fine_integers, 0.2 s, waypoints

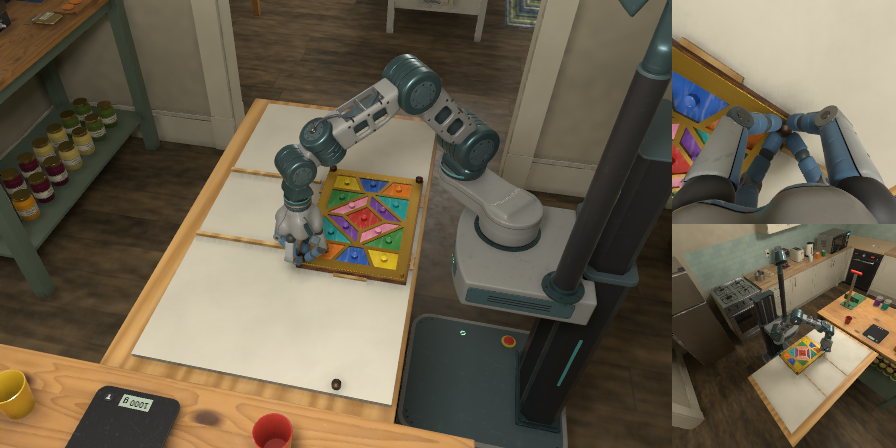R 527 174 901, 0 0 -100, 99 -16 0, 16, tips 0 -17 156, 18 0 156, 0 17 155, -16 0 156. Base. Camera 242 1056 1894, 16 -70 -70, -98 -22 0
52730,17440,90068,-23899,-20388,46,1583,0,-1738,15577,1815,0,15564,0,1745,15517,-1641,0,15573,0,0,0

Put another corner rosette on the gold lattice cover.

52755,17403,89551,-23893,-20392,51,132,0,-1324,15441,1093,0,15218,0,1071,15211,-885,0,15170,3,3,2
